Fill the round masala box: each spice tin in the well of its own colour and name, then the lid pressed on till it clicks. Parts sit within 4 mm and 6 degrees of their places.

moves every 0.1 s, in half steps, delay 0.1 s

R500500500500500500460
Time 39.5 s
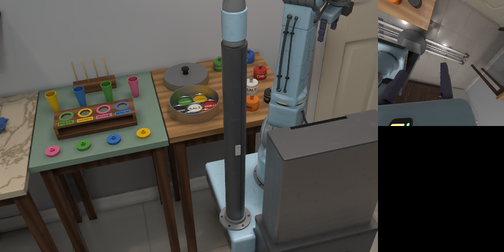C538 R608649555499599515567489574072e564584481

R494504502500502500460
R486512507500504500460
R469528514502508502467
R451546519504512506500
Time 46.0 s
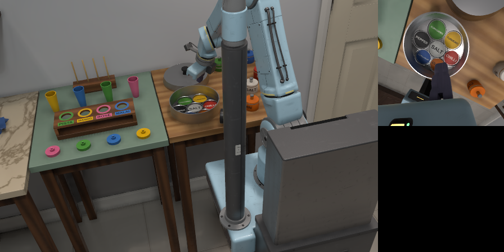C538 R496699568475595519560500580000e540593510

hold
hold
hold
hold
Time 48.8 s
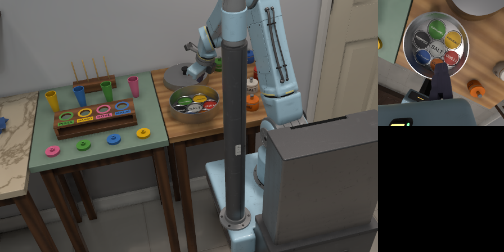C538 R496699568475595519560500580000e540593510

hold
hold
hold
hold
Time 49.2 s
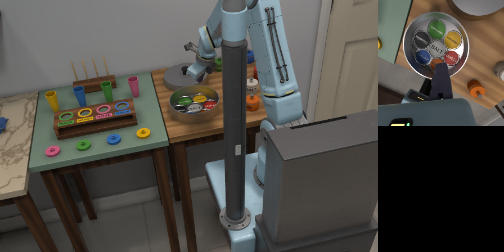C538 R496699568475595519560500580000e540593510

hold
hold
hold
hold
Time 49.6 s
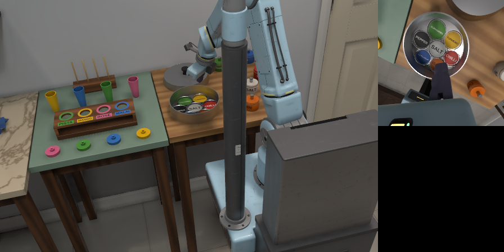C538 R496699568475595519560500580000e540593510

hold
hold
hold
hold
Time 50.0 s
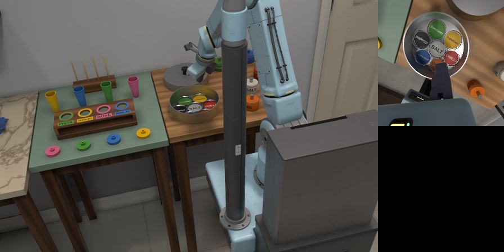C538 R496699568475595519560500580000e540593510

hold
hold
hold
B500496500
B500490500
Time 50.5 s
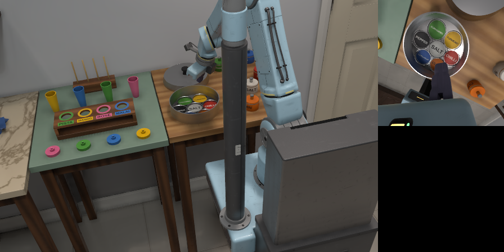C538 R497699568475595519560500580000e540593510

B500482500
R500500500 B500474500
B500467500
B500461500
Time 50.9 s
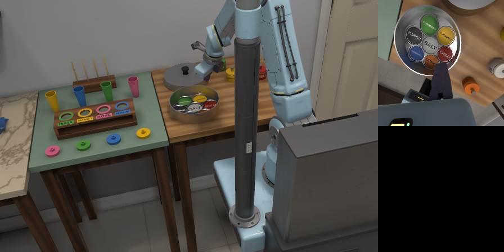C538 R505699570475595519560500580000e547593512

B500455500
B500449500
B500446500
B500442500
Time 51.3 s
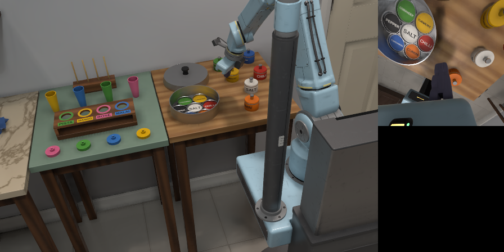C538 R525699575475595519560500580000e566593516

B500436500
B500435500
B500433500
B500432500
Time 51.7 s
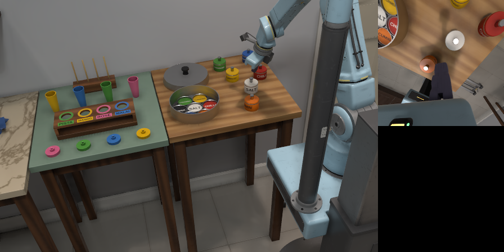C538 R552699580475595519560500580000e592593522

B500430500
B500430500
B500432500
B500434500
